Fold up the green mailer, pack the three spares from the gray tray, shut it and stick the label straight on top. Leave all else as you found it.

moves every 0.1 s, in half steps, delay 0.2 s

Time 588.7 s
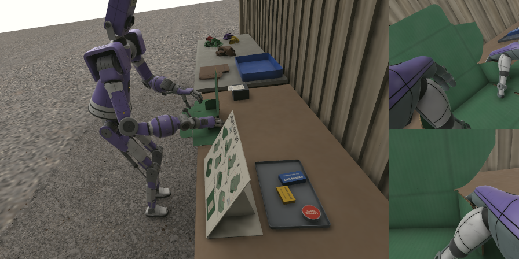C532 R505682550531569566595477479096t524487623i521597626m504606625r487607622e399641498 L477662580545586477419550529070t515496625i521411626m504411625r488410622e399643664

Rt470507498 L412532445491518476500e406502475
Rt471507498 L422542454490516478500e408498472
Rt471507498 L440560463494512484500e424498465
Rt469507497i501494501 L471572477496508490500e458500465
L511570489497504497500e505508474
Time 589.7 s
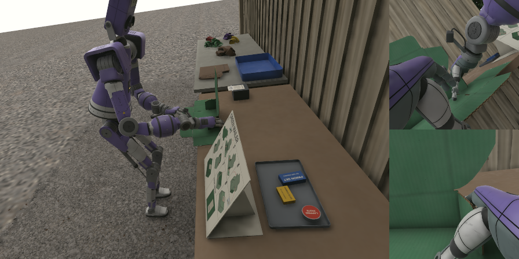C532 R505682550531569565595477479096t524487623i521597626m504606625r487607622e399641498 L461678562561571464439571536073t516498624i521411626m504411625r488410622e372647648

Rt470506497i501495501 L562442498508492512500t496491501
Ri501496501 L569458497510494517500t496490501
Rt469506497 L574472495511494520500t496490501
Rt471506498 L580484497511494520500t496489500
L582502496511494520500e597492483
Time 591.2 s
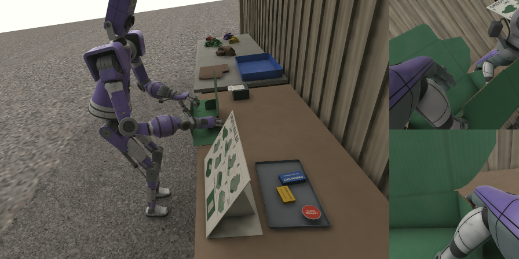C532 R505682550531569565595477480096t523487623i520597626m504606625r487607622e399640498 L474665577555579472430562536063t513489624i521411626m504411625r488410622e390646659

L485522587497502492500t500504500
Rt468506497 L485522587497502492500t501503500
Ri501497501 L486522574498502495500t501503500
Rt469506497 L493512543t502502500
hold
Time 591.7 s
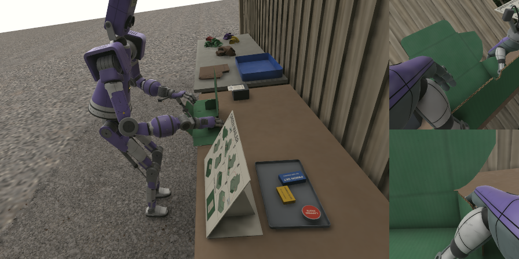C532 R505682550531569565595477479096t523487623i521597626m504606625r487607622e399641498 L469670599560574468435568535068t514494624i521411626m504411625r488410622e371638670

Ri501496501
Rt468506497
Rt467506496i501497500
Ri501498500
L503502499
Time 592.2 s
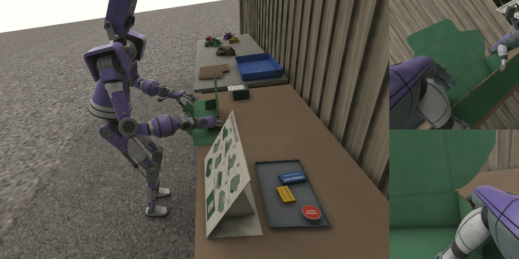C532 R505682550531569565595477479096t523487623i521598626m504606625r487607622e399641498 L469671603560573467436568535070t515495624i521411626m504411625r488410622e366636669

Rt468506496
Rt469505497
Rt470505497i502497501
Rt469505496
Rt467506496i501496501 L504502502
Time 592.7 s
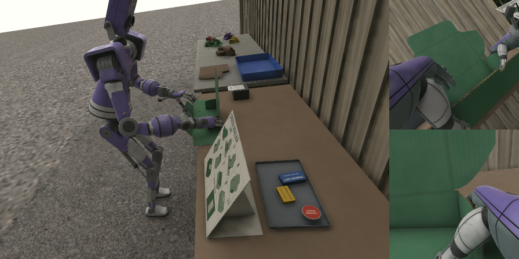C532 R505682550530569565595477480096t523487623i521599626m504606625r487607622e399641498 L469671602560573467436568535070t515495624i521411626m504411625r488410622e366637669

R494528504492496488500i501495501 L505504524504498506500
R493528506492492483500t469505496i501494501 L509506550507494514500
R493528506491490481500i501494502 L520502561508494517500
R493528506491490481500t467506496i502496501 L530496552508496517500
R493528506490492483500i502495501 L546484530508498517500
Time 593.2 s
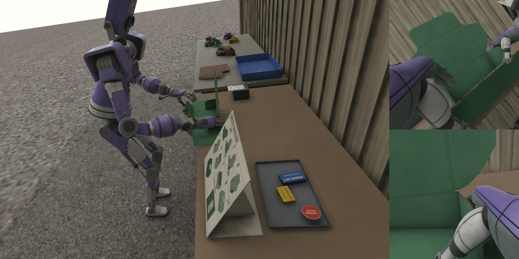C532 R505681550531568566595474482096t524487623i520597626m504606625r487607622e400640496 L470672609556578471431563535070t515495624i521411626m504411625r488410622e369633676

Rt466506497i503496501 L558474507507498514500
Rt467506497 L561470485506498511500
L554470464504500510500t499499500
Rt468506498 L542474446t499498500
Rt467506497i503497501 L530482435t500497500e558524466
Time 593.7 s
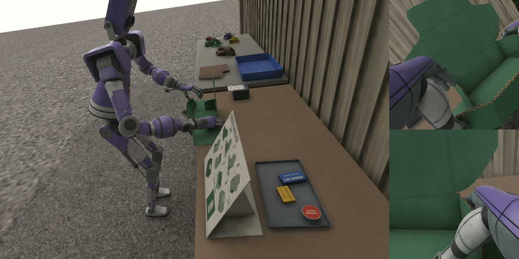C532 R505681550532567567594471484096t525486623i520597626m504606625r487607622e402637492 L481667613548585477424553537072t516498624i521411626m504411625r488410622e392624690

Rt466507497 L511494429t500496500e537536455
L496502429500500500500
Rt466507497i502497501 L476516433t502497501
Rt467507497i502497500 L465524439
Rt465507496 L470520463
